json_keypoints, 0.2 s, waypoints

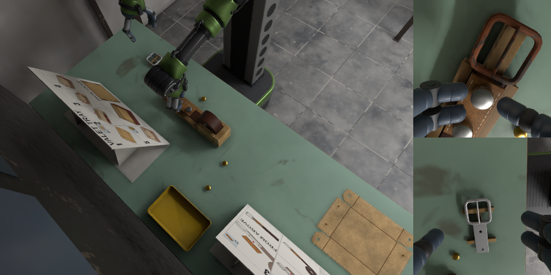R 416 -102 150, -2 0 -100, -100 -3 2, 80, tips 0 -49 146, 12 48 147, -12 48 147. L 506 174 40, 3 0 -100, -92 -40 -3, 27, tips 0 22 130, 12 -21 131, -12 -22 131. Base. Camera 766 637 903, -24 -31 -92, -69 72 -6
{"right": {"points": [418.8, -102.7, 270.1, 466.3, -101.1, 149.1, 366.5, -103.6, 151.2], "thumb": [0.0, -48.8, 145.8], "index": [11.5, 48.1, 147.0], "middle": [-11.5, 48.1, 147.0]}, "left": {"points": [501.5, 174.3, 160.1, 484.3, 164.8, 39.4, 527.0, 183.4, 40.9], "thumb": [0.0, 22.2, 129.7], "index": [11.5, -21.3, 130.7], "middle": [-11.5, -21.6, 130.7]}, "base": [0.0, 0.0, 0.000]}

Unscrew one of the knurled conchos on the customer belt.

{"right": {"points": [418.8, -102.7, 270.1, 466.4, -101.1, 149.1, 366.2, -103.6, 151.2], "thumb": [0.0, -49.3, 145.9], "index": [11.5, 48.4, 147.0], "middle": [-11.5, 48.4, 147.0]}, "left": {"points": [502.6, 175.4, 161.2, 483.0, 181.2, 40.7, 527.6, 168.0, 41.8], "thumb": [0.0, 21.9, 129.8], "index": [11.5, -21.4, 130.6], "middle": [-11.5, -21.7, 130.6]}, "base": [0.0, 0.2, 0.000]}
